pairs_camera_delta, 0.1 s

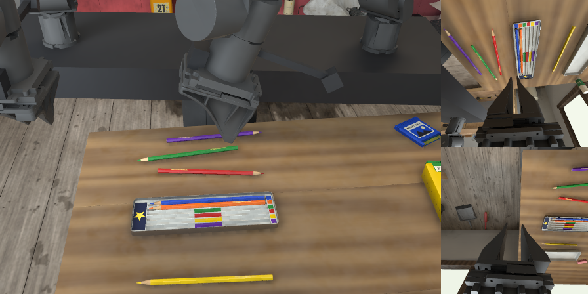R -249 -43 611, -1 79 62, 100 0 1, 28. L 14 -19 619, -36 74 57, 6 63 -77, 9. Camera 498, 0 -78 -63

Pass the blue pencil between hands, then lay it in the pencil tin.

R: position x=+0 y=+0 z=+0 grip=-1 | L: position x=+9 y=-7 z=-2 rotation rx=+0.2 ry=+0.0 rz=-0.4
